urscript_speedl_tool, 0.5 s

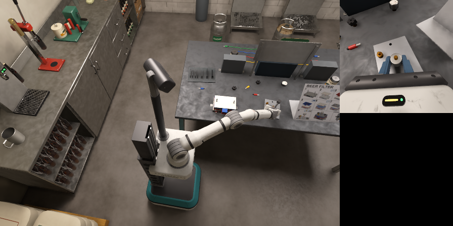R 738 1457 926, 41 65 64, 84 1 -54, 31. Base. Camera 1493, -5 85 53, 100 6 0

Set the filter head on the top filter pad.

speedl(in_tool([0.103, -0.057, -0.174, 0.09, -0.08, 0.03]), a=5)
rq_move(255)
set_base([0.000, 0.000, 0.000])
